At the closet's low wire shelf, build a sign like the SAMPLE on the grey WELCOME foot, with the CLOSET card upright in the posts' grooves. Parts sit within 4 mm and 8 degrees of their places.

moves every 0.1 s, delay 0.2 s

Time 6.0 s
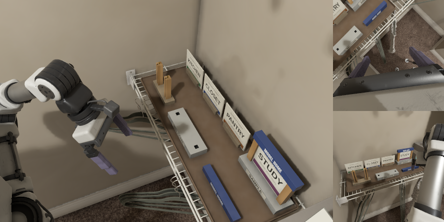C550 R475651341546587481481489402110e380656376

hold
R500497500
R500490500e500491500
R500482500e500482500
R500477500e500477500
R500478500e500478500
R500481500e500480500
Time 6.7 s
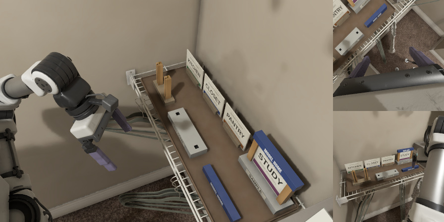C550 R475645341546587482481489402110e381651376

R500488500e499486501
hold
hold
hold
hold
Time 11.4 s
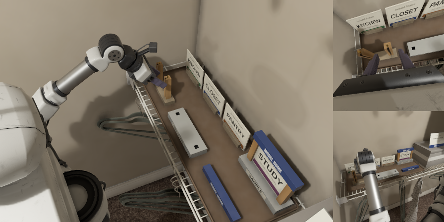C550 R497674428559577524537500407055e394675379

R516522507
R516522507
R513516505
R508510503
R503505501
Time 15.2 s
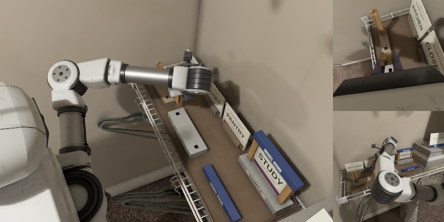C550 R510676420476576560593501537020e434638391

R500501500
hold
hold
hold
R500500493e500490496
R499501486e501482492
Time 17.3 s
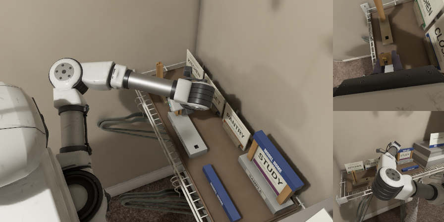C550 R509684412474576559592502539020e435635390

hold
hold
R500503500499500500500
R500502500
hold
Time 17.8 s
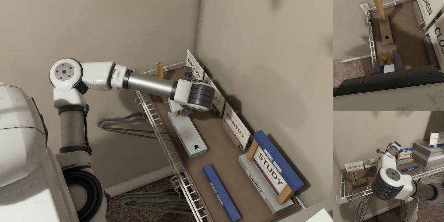C550 R509684412474576559592502539030e436635390

hold
hold
R501497499
R502493495
R505485488
R508477482
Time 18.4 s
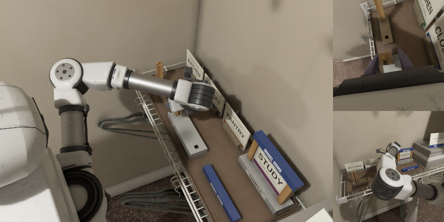C550 R509684412473576559592502539052e436635390

R506471483500504500500
R501468490501512500500e490497496
R494468499501519499500e475511500
R488472507501525499500e458511495
R483477513502528500500
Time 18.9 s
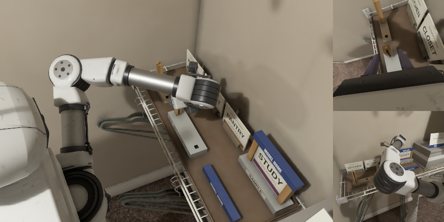C550 R512671405479576561595502531052e437631388

R479482516502529500500
R478488520502529499500
R477494525502529499500
R478499528502529500500
R479503530502529500500
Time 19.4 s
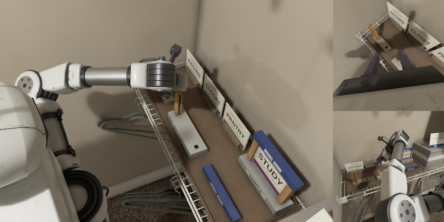C550 R503660412513575565598500481052e410643384

R481507531502529500500
R482511532502530500500
R485514533502530500500
R487516533501529499500
R489516531501525500500
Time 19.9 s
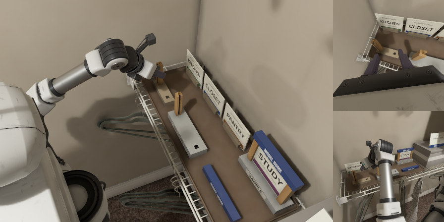C550 R492662428546573550573500432052e392669378

R492516528502519500500
R496514521501511500500
R501510512
R503505505501501500500
R502502502
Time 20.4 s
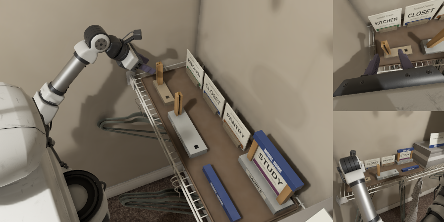C550 R487671443563572528541500409052e395683379

hold
hold
R503504501
R507509504500501500500
R512516507
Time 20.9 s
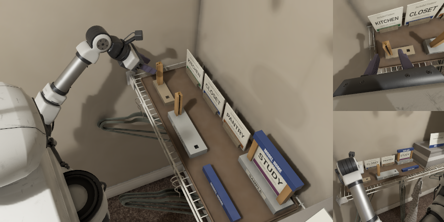C550 R488673444564572528540500408052e396683380

R516521509500501500500
R519522509500501499500
R518520509
R515515507
R510511504
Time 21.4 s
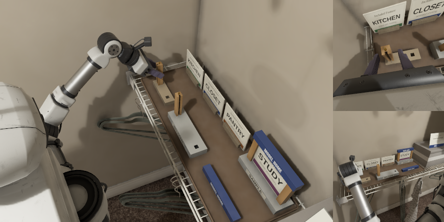C550 R496682448565571527538500408052e400688382

R505505501
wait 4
R500500500500500500460
R500500500500500500460
R500500500500500500460
hold
hold
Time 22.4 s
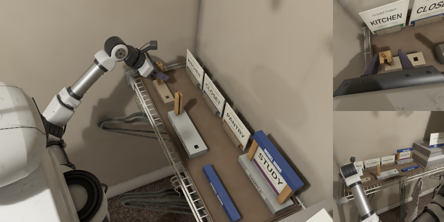C550 R499686450565571527538500408052e402690383

R500500500500500500460
hold
hold
R500496500
R500490500
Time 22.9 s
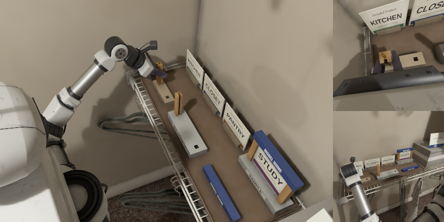C550 R499686450565571527538500408020e402690383

R500485499
R500483498
R500483491500503500500
R500482479500506500500
R501479465500513500500
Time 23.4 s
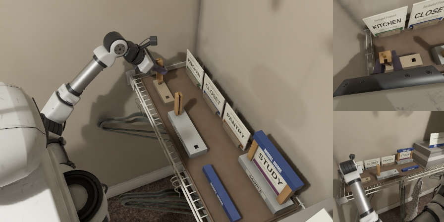C550 R499680450565571527538500408020e403686384

R502477452500522501500
R504476443500528501500
R507478439500530500500
R510482438499531500500
R514486438499532500500
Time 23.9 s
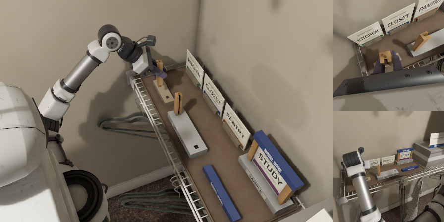C550 R500669429569572507509501400020e402683384

R517490439500532500500
R520495440500531500500
R522500442499531501500
R524505445499531501500
R525510449500531500500
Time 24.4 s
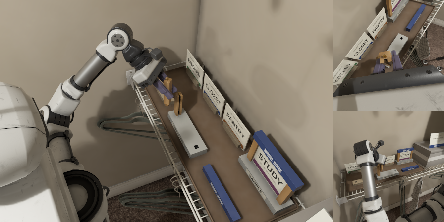C550 R508662397562571468454500411020e411682390

R525515452500531500500
R523520456500528500500
R519525463499523500500
R514524474499515500500e516506502
R507520487500507500500e499499500
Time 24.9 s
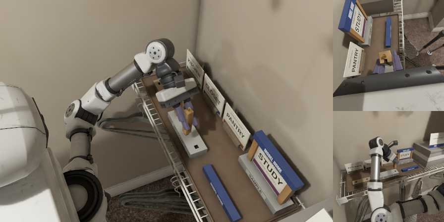C550 R521668370535572440414500449020e433685397

R501513496e495500499
R500507500e497503499
hold
R500501501500500500500
hold
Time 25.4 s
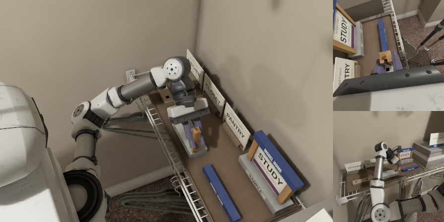C550 R525677362526571435407499462020e436687397

R500501500
hold
hold
hold
R503500506
R506500512499500500500
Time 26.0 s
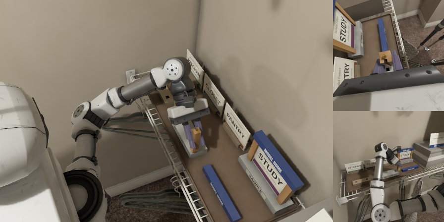C550 R525678362526571435407499462020e436688397

R507501514
R506502512
R504502507
R502502503
R500503501
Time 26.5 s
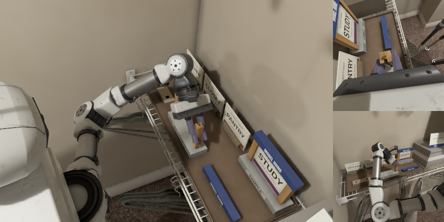C550 R528678368526571434407499462020e438687397

R500504501
R500505500
R500506500
R500507500
R500507500
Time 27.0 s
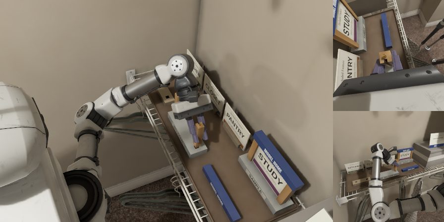C550 R528680369526571434407499462020e438689397

R500507500
R500507500
hold
R500503500
hold
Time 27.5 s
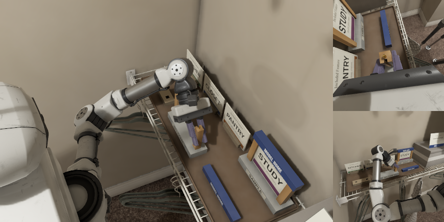C550 R528683368526570434407499462020e438691397

hold
R500503500500500500522
hold
hold
hold
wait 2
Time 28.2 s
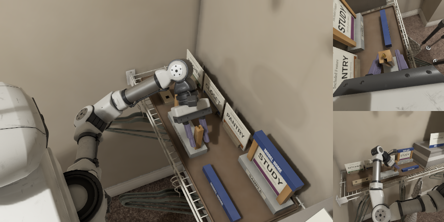C550 R528684369526570434407499462042e437692396

R500498502
R498494506
R495486513e496481503
R492478521e491468504
R492472531502500501500e489457503
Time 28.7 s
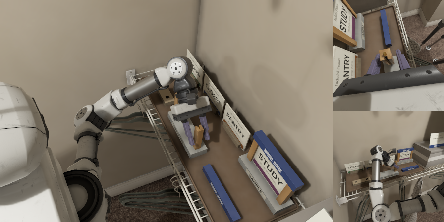C550 R527682370526570434407499462042e437691397

R495470541504500502500
R503473549507501503500e502432499
R513479553511501505500e511422495
R520484556514499506500e530436494
R525490556515500506500e544458494
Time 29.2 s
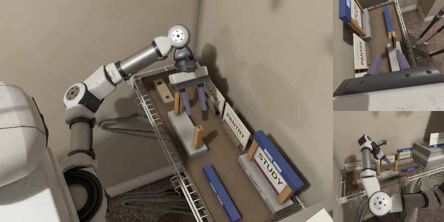C550 R526668392523576439407499463042e435666398

R527498556515500505500
R527506554514500505500
R524512545511500504500
R520514534507500503500
R513513521504499502500
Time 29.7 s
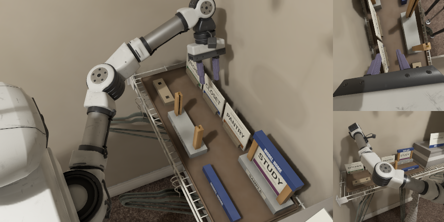C550 R538665421515590460407499462042e458645395

R507511509
R503509502502500500500
hold
hold
R500501499
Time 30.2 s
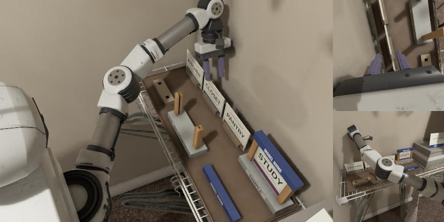C550 R543670428514593465407499462042e470645393

hold
hold
hold
R501507498
R501515495
R501524491
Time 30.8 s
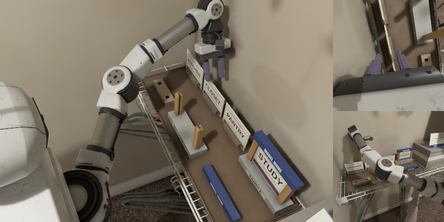C550 R543671428514593466408499462042e469645394

R501529489
R502525490
R503518493
R502509497
R500503499
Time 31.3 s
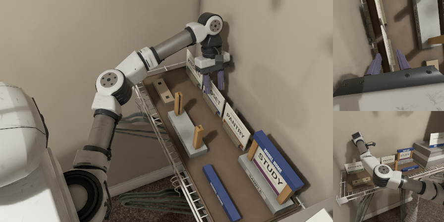C550 R544683423513593466407499462042e462652396

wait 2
R500500500500500500460
R500500500500500500460
R500500500500500500460
hold
R500500500500500500463
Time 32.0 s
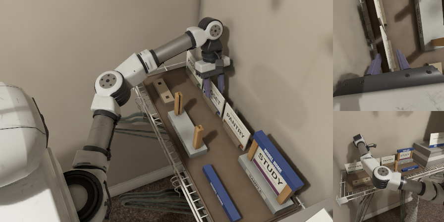C550 R544685422513593466407499462042e462653397

hold
hold
R500500500
R500499500
R500493500
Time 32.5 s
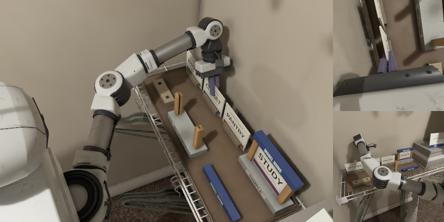C550 R544685423514593466408499462003e462653397

R500485500
R499480499
R496477497
R487471492
R479466485
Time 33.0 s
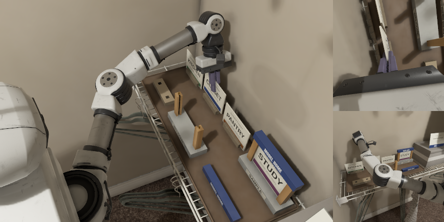C550 R544679422513593466407499462003e463650396

R477463475
R478461465e472479494
R479463456e470478492
R478466452
R480474457
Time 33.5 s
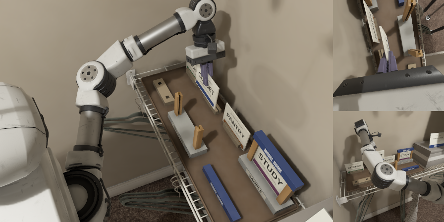C550 R533660410514593466408500462003e452641394

R483481467
R489491480499500501500
R495498490
R499502496
R500503499
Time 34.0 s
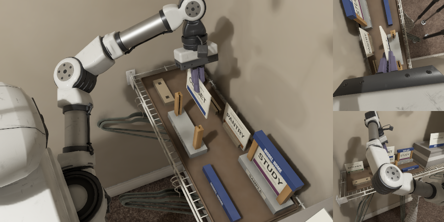C550 R525649392513593466408499462003e439634390

hold
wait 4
R500501500
hold
hold
hold
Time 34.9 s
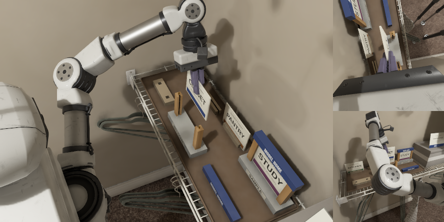C550 R525650391513593465408499462003e439635391

R494500498
R489500496500500499500
R487501495
R489501495
R493502497
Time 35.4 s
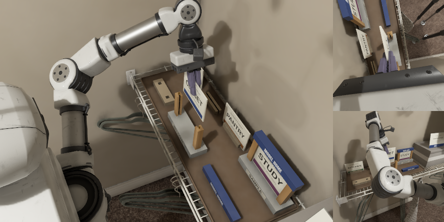C550 R522650390514593465408500462003e436635390

R497503499
R499505499e496499499
R500507500
R500507500
R500507500
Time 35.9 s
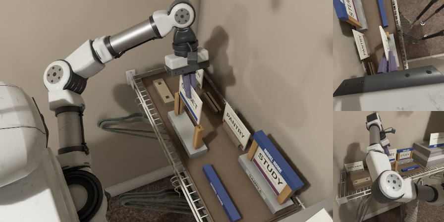C550 R519652389514593465408499462003e432636390

R500508500
R500507500
R500504500
hold
hold
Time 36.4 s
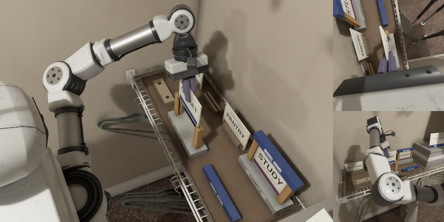C550 R519656389514593465408499462003e431638391

hold
R500506500
R500514500
R500522500
R500527500
R500529501
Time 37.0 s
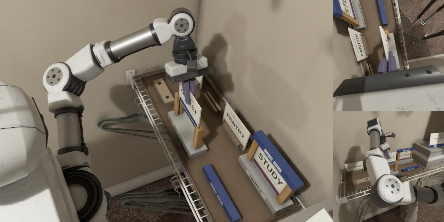C550 R519659389514593465408499462003e430640391

R500529500
R500526500e494510501
R500522500
R500517500
R500513500
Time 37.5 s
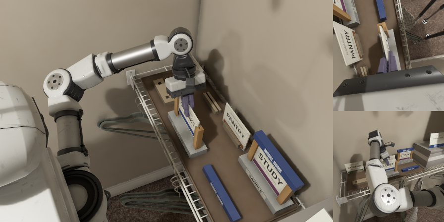C550 R519674389514593465408499462003e427647393

R500507500
hold
hold
R500503500500500500540
R500503500500500500540
R500503500500500500540
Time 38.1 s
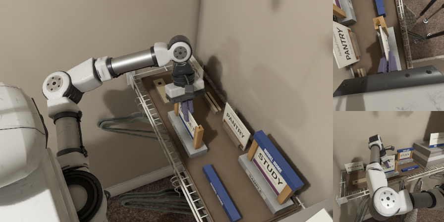C550 R519679389514593465408500462003e426650393

R500503500500500500540
R500500500500500500537
hold
hold
hold
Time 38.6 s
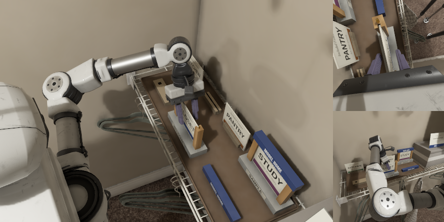C550 R519680389514593465408500462047e426651393

R500497500
R500491500
R502489496
R504491489
R508493477
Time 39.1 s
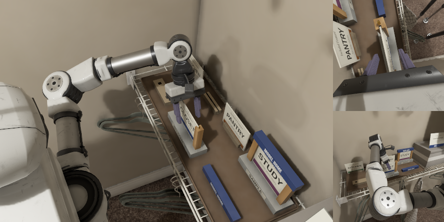C550 R519678389514593465408500462055e426650393

R514493463
R519494450
R522497443e520483499
R524504441
R525513442
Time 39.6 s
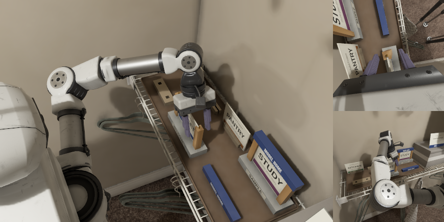C550 R527674370514593466408500462055e431645393

R522520449
R517523459
R511520471
R506515483
R503509492
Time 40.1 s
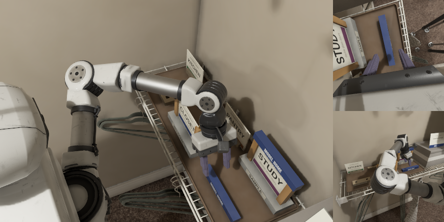C550 R538683344514593466408500462055e444640393

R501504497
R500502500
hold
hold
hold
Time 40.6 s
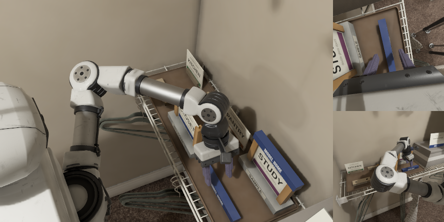C550 R539686341514593466408500462055e447641394

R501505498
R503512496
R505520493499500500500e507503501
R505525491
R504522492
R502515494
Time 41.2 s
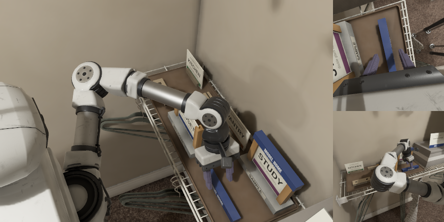C550 R540691339514593465408500462055e449642394

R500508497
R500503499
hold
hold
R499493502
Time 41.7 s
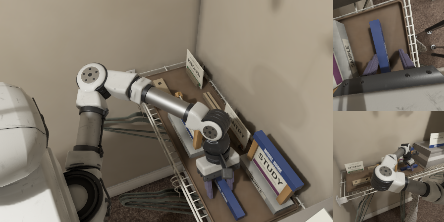C550 R541698337514593465408500462056e451644395

R498486505
R496482506
R494480507500500501500
R495475510
R499473512501500500500
